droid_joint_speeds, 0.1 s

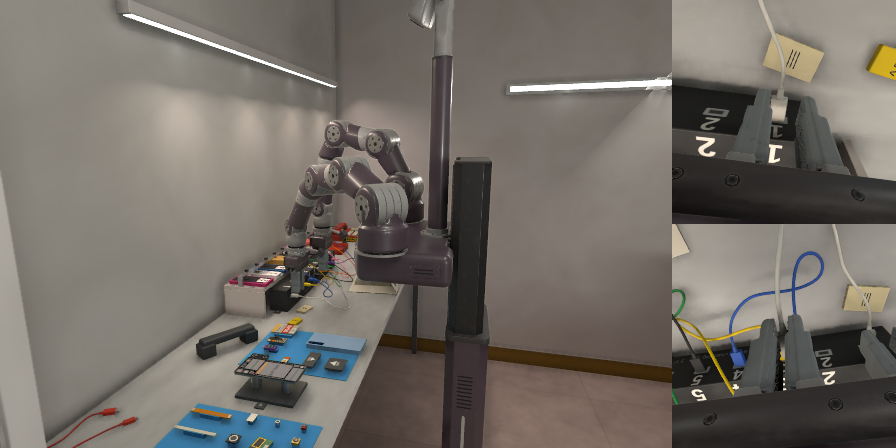R joints 16 29 37 103 -1 10 -15, 370 -278 932, 0 0 -100, 0 100 0, 10. L joints -44 66 21 51 0 42 41, 429 -173 882, 0 0 -100, 5 100 0, 24. Torso joints 822. Base. Camera -132 1187 1408, 29 -94 -20, -96 -29 -1

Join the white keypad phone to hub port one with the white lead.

[-0.12, 0.02, -0.06, -0.07, 0.01, 0.12, 0.10, 1.00, 0.11, -0.91, 0.27, 0.73, 0.00, -0.09, -0.95, 0.74, 0.000, 0.000, 0.000, 0.00]
